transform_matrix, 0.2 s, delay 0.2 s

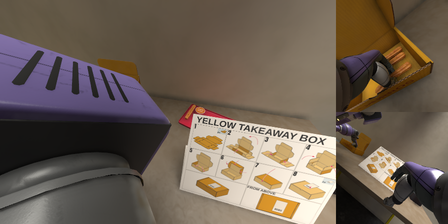R 258 -269 897, 31 53 -79, 39 68 62, 62, tips 15 8 124, 21 85 125, 4 86 125, -12 86 122. L 139 596 803, -10 -9 -99, -70 -70 13, 12, tips 15 -34 124, 20 -61 125, 4 -61 125, -13 -57 122. Base. Head 59 44. Camera 136 71 1292, 37 62 -69, 86 -51 0
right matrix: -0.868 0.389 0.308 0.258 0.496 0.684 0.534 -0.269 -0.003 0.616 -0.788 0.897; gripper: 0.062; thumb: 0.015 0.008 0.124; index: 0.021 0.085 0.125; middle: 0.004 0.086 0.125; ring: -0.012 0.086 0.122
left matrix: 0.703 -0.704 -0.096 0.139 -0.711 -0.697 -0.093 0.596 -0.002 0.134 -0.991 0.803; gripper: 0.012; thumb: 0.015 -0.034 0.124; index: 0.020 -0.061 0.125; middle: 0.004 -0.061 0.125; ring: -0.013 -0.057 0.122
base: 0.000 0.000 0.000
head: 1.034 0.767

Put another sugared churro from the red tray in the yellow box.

right matrix: -0.868 0.389 0.308 0.258 0.496 0.684 0.534 -0.269 -0.003 0.616 -0.787 0.897; thumb: 0.015 0.009 0.124; index: 0.021 0.085 0.126; middle: 0.004 0.086 0.126
left matrix: 0.703 -0.704 -0.097 0.139 -0.711 -0.697 -0.093 0.596 -0.002 0.134 -0.991 0.803; gripper: 0.030; thumb: 0.015 -0.023 0.125; index: 0.021 -0.070 0.125; middle: 0.004 -0.070 0.125; ring: -0.013 -0.068 0.122
head: 1.032 0.767
